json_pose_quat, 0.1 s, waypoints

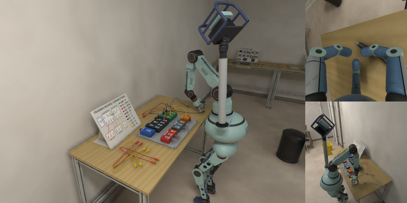R 185 -233 845, -43 -47 -77, 52 57 -64, 22, tips 0 -19 132, 16 9 132, -17 9 133. Base. Camera -302 1486 1661, 49 -78 -39, -85 -53 0
{"arm": {"position": [0.185, -0.233, 0.845], "rotation": [0.125, -0.341, -0.876, 0.316], "gripper": 0.022, "thumb": [0.000, -0.019, 0.132], "index": [0.016, 0.009, 0.132], "middle": [-0.017, 0.009, 0.133]}, "base": [0.000, 0.000, 0.000]}

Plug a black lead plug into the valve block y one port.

{"arm": {"position": [0.186, -0.233, 0.856], "rotation": [0.123, -0.345, -0.875, 0.317], "thumb": [0.000, -0.019, 0.133], "index": [0.017, 0.010, 0.132], "middle": [-0.017, 0.010, 0.133]}, "base": [0.000, 0.000, -0.001]}
